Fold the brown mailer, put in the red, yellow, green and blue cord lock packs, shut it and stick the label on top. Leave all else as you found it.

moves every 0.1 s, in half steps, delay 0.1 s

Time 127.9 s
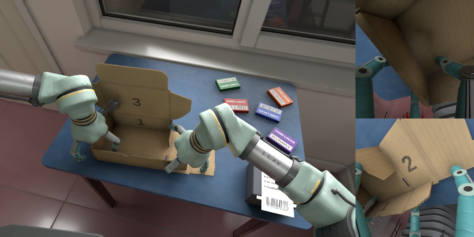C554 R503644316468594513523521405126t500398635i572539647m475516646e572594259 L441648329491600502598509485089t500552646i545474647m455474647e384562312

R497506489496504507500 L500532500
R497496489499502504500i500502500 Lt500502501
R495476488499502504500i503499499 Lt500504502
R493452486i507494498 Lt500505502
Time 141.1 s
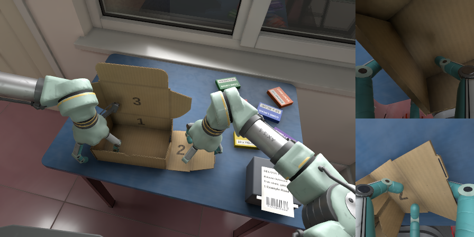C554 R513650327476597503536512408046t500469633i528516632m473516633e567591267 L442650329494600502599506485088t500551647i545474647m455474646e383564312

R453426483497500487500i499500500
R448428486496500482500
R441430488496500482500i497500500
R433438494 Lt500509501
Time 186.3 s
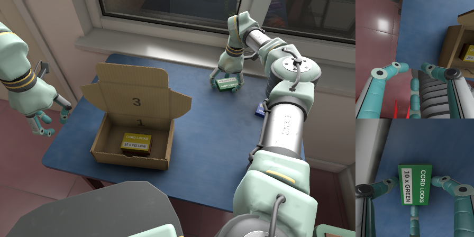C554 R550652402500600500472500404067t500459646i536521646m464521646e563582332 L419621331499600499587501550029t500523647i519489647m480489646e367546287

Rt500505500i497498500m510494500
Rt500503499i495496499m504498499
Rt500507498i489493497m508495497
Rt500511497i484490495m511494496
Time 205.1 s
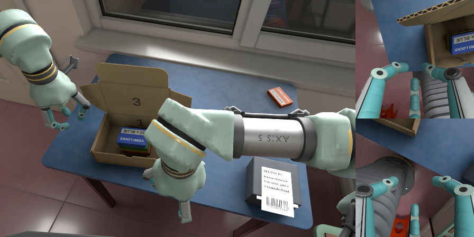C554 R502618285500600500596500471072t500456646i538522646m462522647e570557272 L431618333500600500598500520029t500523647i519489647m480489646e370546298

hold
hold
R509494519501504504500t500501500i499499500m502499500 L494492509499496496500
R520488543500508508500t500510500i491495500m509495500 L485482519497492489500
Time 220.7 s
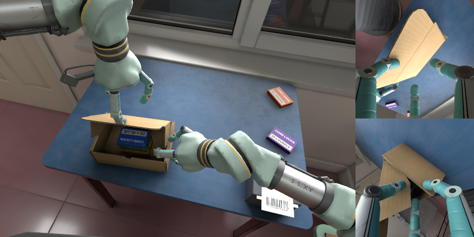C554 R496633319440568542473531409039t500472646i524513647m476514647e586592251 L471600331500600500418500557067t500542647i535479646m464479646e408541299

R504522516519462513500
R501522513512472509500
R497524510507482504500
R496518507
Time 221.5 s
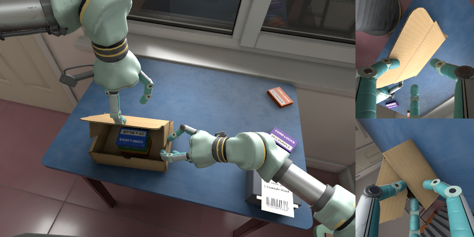C554 R498638322423556532494543410038t500474646i524513647m476514647e586597249 L471600331500600500418500557067t500542647i535479646m464479646e408541300

hold
L498502499501502498500t500506500i507496500m494497500
Rt500496502 L493508502501504498500t500511500i514492500m490494500
L489514501501508498500i516491500
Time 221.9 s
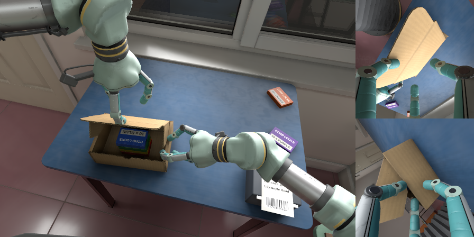C554 R498638322423556531495543410038t500474646i524513647m476514647e586597249 L471600331500600500418500557068t500543647i536479646m464479646e408541300

Rt500496502 L487520494t500506500i514492500
Rt500495502 L488526484500506500500i511495499
L492532477
L494540476i505499499m499500500
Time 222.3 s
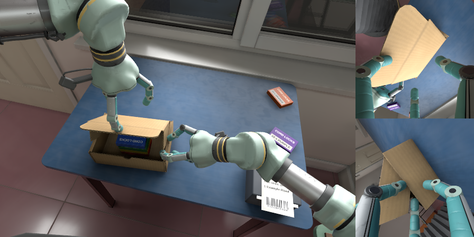C554 R498638322423556531495543410039t500473646i524513647m476514647e586597249 L470603330500600500420500560092t500553647i549471647m455474646e405542301

L495548480i503500500
L495554486i501500500
Rt500499501m500499500 L497558497504500499500i500501501
Rt500501500m500498499 L498560508509500498500i498502501
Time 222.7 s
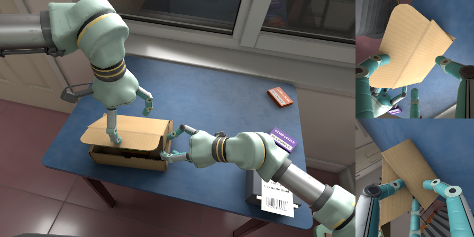C554 R497638322423556531495543410042t500468648i524513647m476516647e586598249 L469610327500600500421500561094t500553647i552470646m454474646e403546302

Rt500503500m500497499 L501556519513500499500i496504501
Rt500504500 L501550527513500499500i494505501
Rt500505499m500497499 L501544527506500500500i491507501
Rt500506499m500497499 L500536523500500500500i489507501
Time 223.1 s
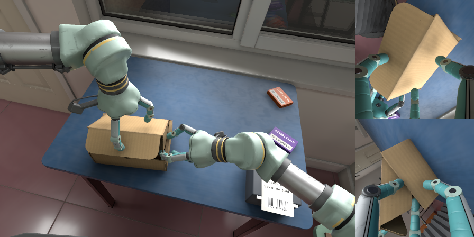C554 R497638322423556531495543410043t500467648i524513647m476515647e586598249 L469618329501600503420499561096t500553647i555468646m454474646e403551304

Rt500507499m500497499 L500524515i488508501
Rt500508498 L499514510i488508501
Rt500508498 Li489507501
Rt500509498 Li490506501
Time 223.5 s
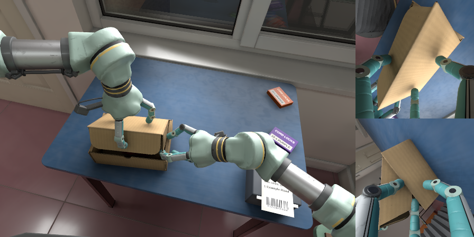C554 R497638323423556531495543410042t500468648i524513647m475515646e586598249 L470623331500600502420499561092t500553647i549473646m454474646e404554305

Rt500510498
Rm500497500
Rt500511497
Rm501497500 Li494503500
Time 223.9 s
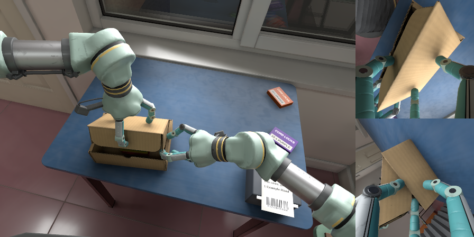C554 R497638323423556531495543410042t500469648i524513647m475514646e586598249 L470623331500600502420499561089t500553647i545475647m454474646e404554305

R499510496494498498500t500512497
R502510499495488496500t500512496e491498518 Li495502500
R506510502495472496500t500513496
R509510506493456496500
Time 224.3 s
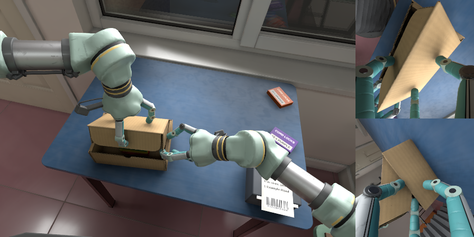C554 R498638323422556529497544410041t500470647i524513647m475514647e586598250 L470623331500600502420499561088t500553647i544475647m454474646e404554305

R512510509493444496500t500512496 Li496501500
R510508509494444498500t500512496 L496506499511498499500
R507508506494454498500m503498499 L495514496521498498500i497501500
R504508499494470498500 L492522490534496497500i497501500
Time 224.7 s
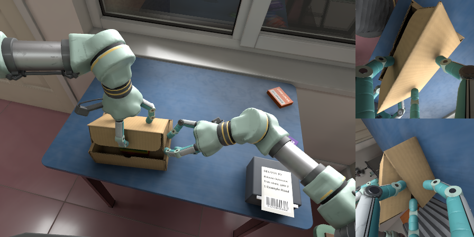C554 R499638325418556507522544413039t500473646i524513647m473512647e581598257 L469624331501600504420498560089t500553647i545474647m454474646e404554305

Rm504501498 L494528484538498496500
R498510493m504501499 L495532482533498494500i497502500
R498508493m500502500 L496534482
R500502492t500508498 L496530484500500500500
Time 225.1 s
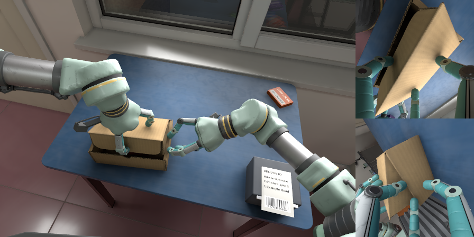C554 R500638325417556499530543415036t500474646i524513647m478512646e578598262 L469628329503597522419489558090t500553647i545473647m453474646e400553305

R502494492m498502501 L495526486479500502500m502499501
R506488491 L497524489464500505500i496503500
R512484493t500506498 L496524491457500505500
R510484494t500501499 L498526491465500505500i496503500m503498501
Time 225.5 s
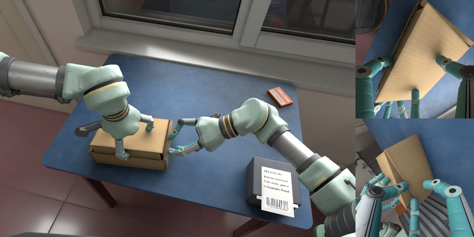C554 R501637324417556498530542414034t500480645i524513647m476514646e579597262 L469632327502599513419494559091t500554647i546473647m452474647e400556306

Rt500494502 L498524491m504498501
Rt500492502 L498520491
Li501499500m505498500
Li503498500
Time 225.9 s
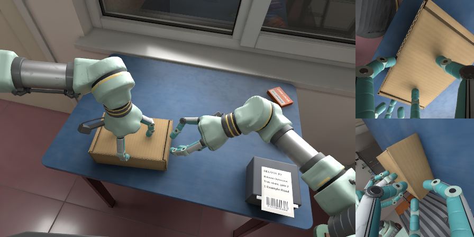C554 R502636324418557498531541414038t500474646i524513647m476514647e579596261 L469634326501600502419500559088t500553647i543475647m452474647e402560306

hold
L497508495495500503500m504498500
hold
Lm504498501
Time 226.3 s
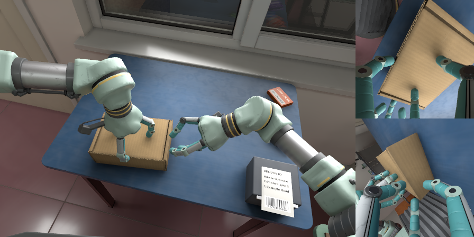C554 R502636324418557498531541414039t500473646i524513647m476514647e579596261 L469634326501600502419500559090t500554647i546474647m454473646e402560306

hold
L495508496498500501500
Lm504499501
Lt500499500
Lt500499500
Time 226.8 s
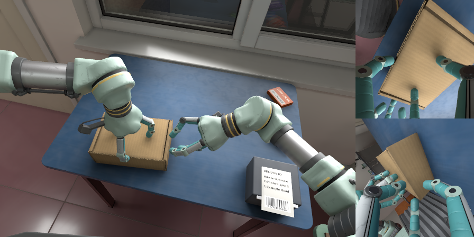C554 R502636324418557498531541414039t500473646i524513647m476514647e579596261 L469634326501600502419500559090t500554647i546474647m454473647e402560306

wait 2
R510494480505506497500i497499499m502499499 L497490495t500499500
R526492459512512495500t500505499i491495497m508496498 L495472496m503500500
R550488424522522494500t500501500i497498499m503499499 L488450499498506501500
R570484395531530492500t500506498i492495497m508495497 L478434504499512502500m500501500
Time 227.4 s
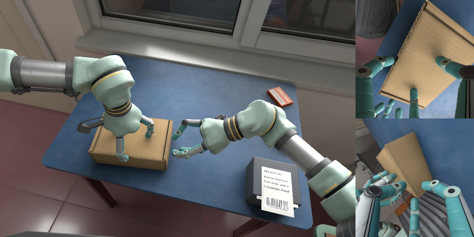C554 R504635321419558503528543414031t500475646i519511645m480512645e582596258 L468633326501600501419500559089t500553646i546474647m456472647e402560306

R585480370538538490500t500499501i504502501m497501501 L453440514502526501500m498501500
R591476357542542489500 L428454522502540501500t500501500m497501500
R594476352545542487500 L409468531502550501500
R594478352545542487500e511376261 L402476533502554501500
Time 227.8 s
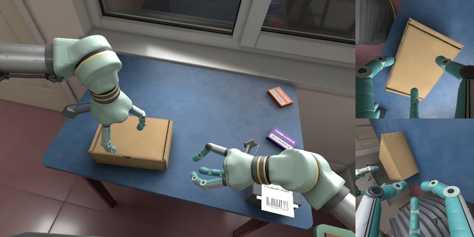C554 R518633302425559531514559421032t500475646i521511646m479512646e594588228 L461624328500600501429499570089t500553646i546474647m455473647e397553305

R597482363545544487500i501501501e481392273 L411480532502550501500
R604486377545544487500e458428281 L422484527502544501500
R612494392547546488500e436486284 L438486521502536501500
R619502404547546488500e418544285 L452488516502528501500
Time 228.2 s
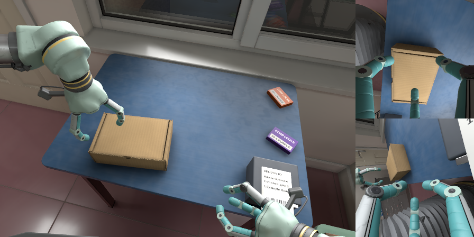C554 R534630282440552561502577436035t500474647i522513647m478513646e594570191 L447621333501600502450499587090t500553646i546474647m454474647e385551303

R620512417549548488500e401588301 L464492511502520501500
R612524446544544489500e407622348 L478494506502512501500
R596534474538536492500
R567536506525522492500
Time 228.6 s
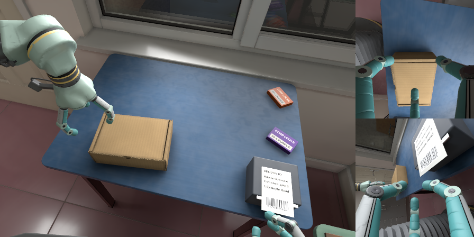C554 R554632270462536585493591459035t500474647i522513647m478513646e580580158 L442620335501600503460498592090t500553646i546474647m454474647e380550302

R539532523
hold
R505508512
R499500502
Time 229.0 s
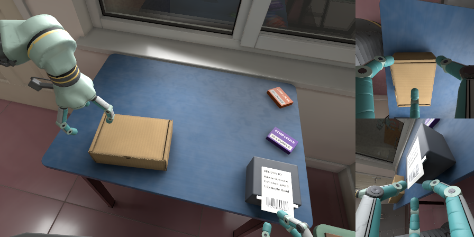C554 R561637273469530590493594467035t500474647i522513647m478513646e575594154 L442620336501600503461498592090t500553646i546474647m454474647e380550302

hold
hold
R498498501 L499498498
R501498513500502500500
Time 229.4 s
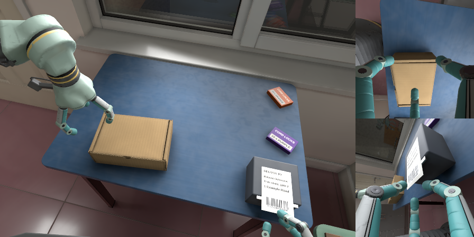C554 R561637273469530590493594466035t500474647i522513647m478513646e576594154 L442620336501600503461498592090t500553646i546474647m454474647e380550302

R504496524
R506496531
R506496531
R504498522
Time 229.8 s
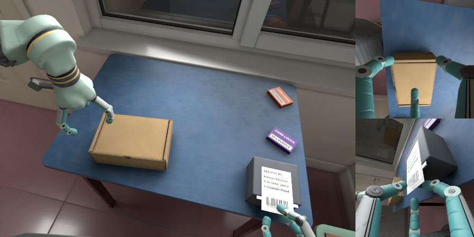C554 R562637277470530591492594466035t500474647i522513647m478513646e578594157 L442620336501600503461498592090t500553646i546474647m454474647e380550302

hold
R499496502
hold
hold
hold
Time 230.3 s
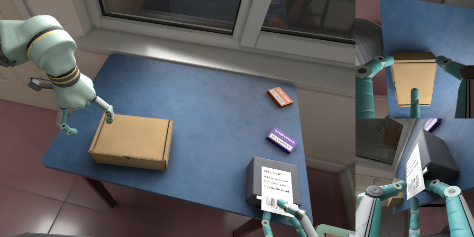C554 R563637279470530591493594466035t500474647i522513647m478513646e580595160 L442620336501600503461498592090t500553646i546474647m454474647e380550302

Rt500505500i495497500m504498500
hold
Rt500505500i495497500
Rt500505500i495497499m504498500
Rt500505500i495497499m504498500
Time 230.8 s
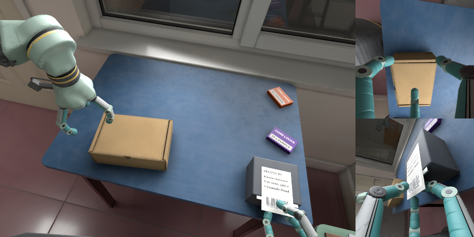C554 R563637279470530591493594466026t500479647i518510647m481511646e580594160 L442620336501600503461498592090t500553646i546474647m454474647e380550302

Rt500505500i495497500
Rt500505500i496498500m504498500
Rt500505500i496498500m504498500
Rt500505500i495498500m504498500
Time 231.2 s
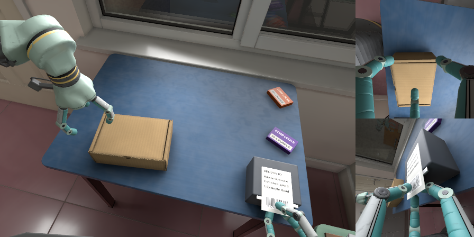C554 R563637279470530591493594466015t500485647i513507647m485509646e580594160 L442620336501600503461498592090t500553646i546474647m454474647e380550302

Rt500505500i496498500m504498500
Rt500505500i496497500m504497500
Rt500500499i496497500m504497500
Rt500499499i496497500m504496500
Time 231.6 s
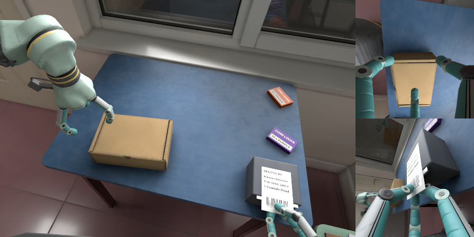C554 R563637279470530591493594467005t500490647i508505647m489507647e580594160 L442620336501600503461498592090t500553646i546474647m454474647e380550302

Rm505496499
Ri497498499m506496499
Rt500501499m503498498
Rt500506497i492496495m508496495
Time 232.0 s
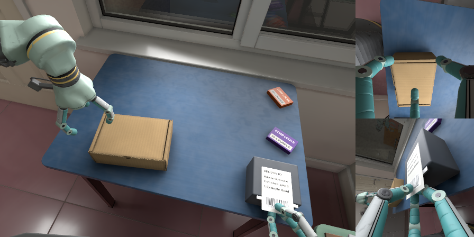C554 R563637279470530591493594466002t500488647i505503647m492505648e580594160 L442620336501600503461498592090t500553646i546474647m454474647e380550302

Rt500511495i486492491m514492491
Rt500513493i483491488m517490488
Rm516491489
hold
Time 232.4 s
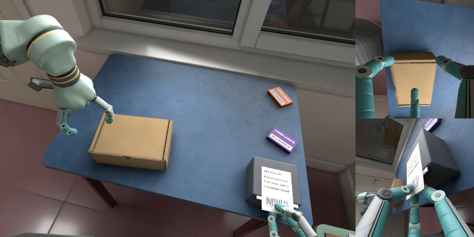C554 R563637279470530591493594467000t500490646i504502646m493503646e580595160 L442620336501600503461498592090t500553646i546474647m454474647e380550302

Rt500512494
hold
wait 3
R499486498499500502500 Lt500491500i493504500m507504500
R499474498 Lt500488500i490506500m510506500
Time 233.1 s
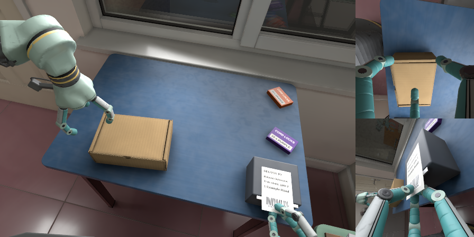C554 R563637279470530591493594467000t500490646i504502646m493503646e580595160 L442620336501600503461498592090t500553646i546474647m454474647e380550302

R499460498 Lt500488500i490506500m510506500
R497450495 Lt500488500i490506500m510506500
R496440493 Lt500488500i489506500m511506500
R492430492 Lt500488500i489506500m511506500
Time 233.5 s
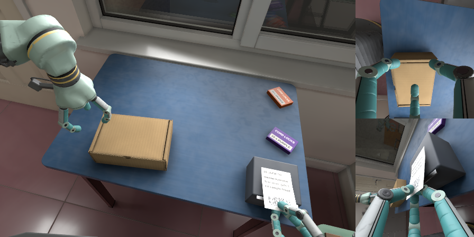C554 R563630279470530590492594466000t500491646i504502646m493503646e580589159 L442620336501600503461498592057t500535647i532482647m468482647e380550302

R479426501502490501500 Lt500495500i496502500m505503500
R461428514502478501500 Lt500495499i494504498m507504498
R426448542500456500500 Lt500497500i497502500m503502500
R396470569501436498500 Lt500496499i495503499m505503499
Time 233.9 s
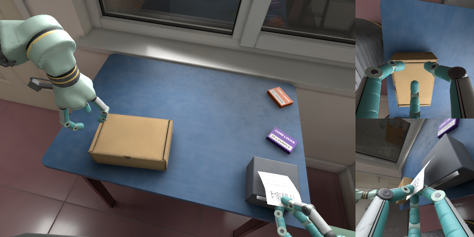C554 R559620280464530589494594466000t500491646i504502646m493503646e581582159 L442620336501600503461498592041t500528646i525486646m475486646e380550302

R373488592499420498500 Lt500491497i489506496m511506496
R363496600501414498500 Lt500499500i499501500m502501500
R360496603498414499500 Lt500495499i494503498m506504498
R359496600498414499500 Lt500504502i504497502m495497502
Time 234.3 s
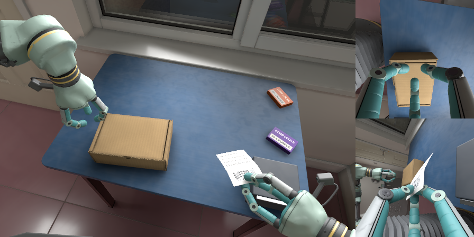C554 R536618295428531562511594467000t500491646i504502646m493503646e595581193 L442620336501600503461498592028t500523645i519489645m482489645e380550302

R361496599498416499500 Li503498502
R364496596501418498500
R367498592501422498500 Li502499501m498499501
R370496589501426498500e421498744
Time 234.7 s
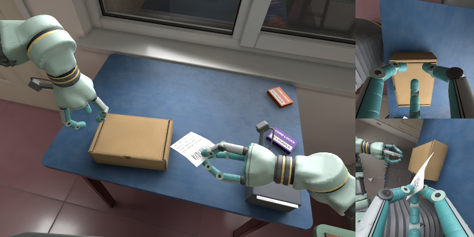C554 R517619308409531528524593473000t500491646i504502646m493503646e596580223 L442620336501600503461498592034t500525646i521487647m478487646e379550302

R373498586498428499500e395500735
R377496585498430499500e372498718
R380498582498432499500e347504705
R386500577498436499500 Le504498499
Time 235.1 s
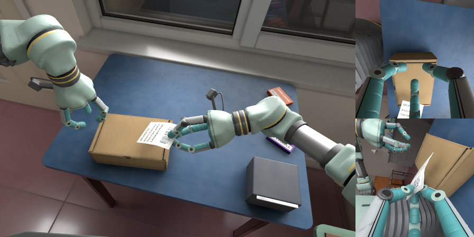C554 R498619321406532490533593484000t500491646i504502646m493503646e582580260 L442620336501600503461498592035t500526646i522487647m478487646e379549302

R393508564498446499500
R408518550500460500500 L503498497
R432534527500476500500 L521506493
R459544512 L544514491
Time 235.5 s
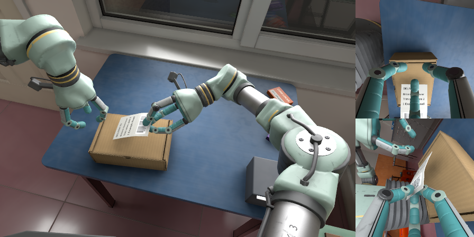C554 R482621331413532462537593494000t500491646i504502646m493503646e556582286 L442620336501600503461498592035t500526646i522487647m478487646e380549302

R485546502 L567522489
R502544499 L580526489499500502500
R509536496 L578526488
R512528495 L563520490
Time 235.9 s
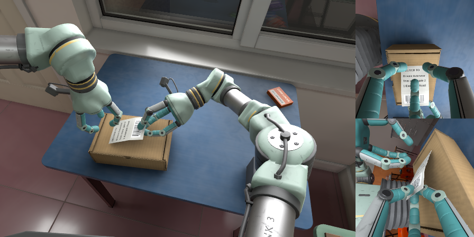C554 R479628332414532460537593495000t500491646i504502646m493503646e548587291 L452624334500600503461498592035t500526646i522487647m478487646e387551304

R507516496 L539512492
hold
L505500497
hold
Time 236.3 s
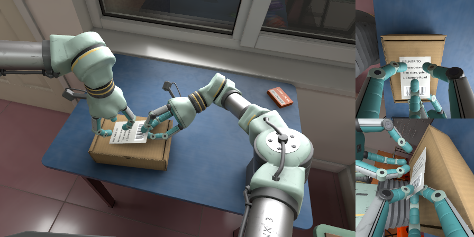C554 R480632332414532460537593495000t500491646i504502646m493503646e548589291 L459627334500600502461498592035t500526646i522487647m478487646e395553305

R497498495
hold
hold
hold
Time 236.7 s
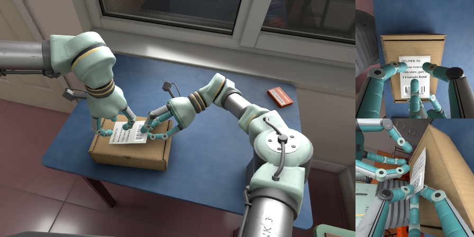C554 R480632332414532460537593495000t500491646i504502646m493503646e548589291 L459627334500600503461498592035t500526646i522487647m478487646e395553305

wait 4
L501518498
L503538497501498498500
L505552497
L505546497
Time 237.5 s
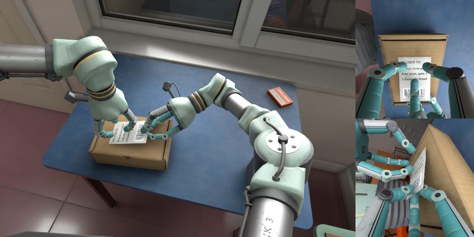C554 R480632332414532460537593495000t500491646i504502646m493503646e548589291 L460630334500600503461498592035t500526646i522487647m478487646e396554305

L503530497
hold
hold
Lm496497502
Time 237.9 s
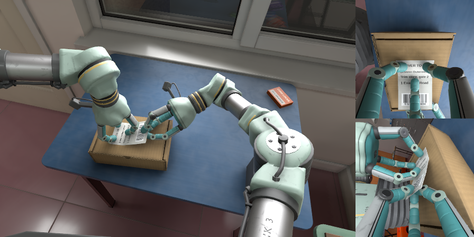C554 R480632332414532460537593495000t500491646i504502646m493503646e548589291 L460634334501600503460498592032t500526646i522488646m481489645e396558306

R497496497 Lm495497503
Lm495496503
Rt500506497i492495495m508496495 Lm494496503
Rt500499500i499500500m501500500 Li501499501m493495504
Rt500498500i501501500m499501500 Lm492495504
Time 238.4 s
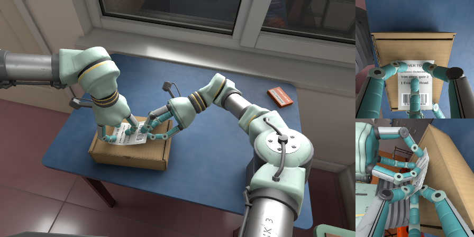C554 R480632332414532460537593495000t500490646i504502646m493503646e548589291 L460634334501600503460498592032t500526646i522488646m481489645e396558306

Rt500497500i503501500m498501500 Lm492494504
Rt500497499i504501499m498501499 Li501499501m491494504
Rt500493500i511505500m494504500 Li502499501
Rt500492500i513505500m494504500 Lm491494504
